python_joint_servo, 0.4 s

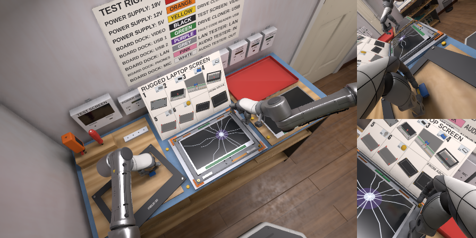R joints 78 54 -101 105 26 -42 96, 714 -125 861, 12 12 -99, 97 20 14, 27, tips 15 21 122, 17 81 123, 6 47 80, -11 43 71. L joints 56 54 -47 65 110 -79 -76, 693 361 827, -1 -1 -100, -1 100 -1, 7, tips 17 -34 123, 19 -67 124, 7 -49 68, -11 -46 60. Torso joints 679. Base. Camera 335 300 1726, 51 -17 -85, -46 -88 -10
right.servo_j([1.359, 0.943, -1.756, 1.837, 0.447, -0.733, 1.675])
right.gripper.move(0.027)
right.move_thumb(0.015, 0.021, 0.122)
right.move_index(0.017, 0.081, 0.123)
right.move_middle(0.006, 0.047, 0.080)
right.move_ring(-0.011, 0.043, 0.071)
left.servo_j([0.969, 0.945, -0.829, 1.133, 1.915, -1.384, -1.321])
left.gripper.move(0.007)
left.move_thumb(0.017, -0.034, 0.123)
left.move_index(0.019, -0.067, 0.124)
left.move_middle(0.007, -0.049, 0.068)
left.move_ring(-0.011, -0.046, 0.060)
torso.move(0.679)
base.move(0.000, 0.000, 0.000)

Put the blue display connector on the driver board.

right.gripper.move(0.028)
right.move_thumb(0.015, 0.020, 0.122)
right.move_ring(-0.011, 0.043, 0.072)
left.servo_j([0.963, 0.938, -0.832, 1.131, 1.904, -1.374, -1.324])
left.gripper.move(0.000)
left.move_thumb(0.018, -0.045, 0.119)
left.move_index(0.020, -0.057, 0.119)
left.move_ring(-0.011, -0.047, 0.061)
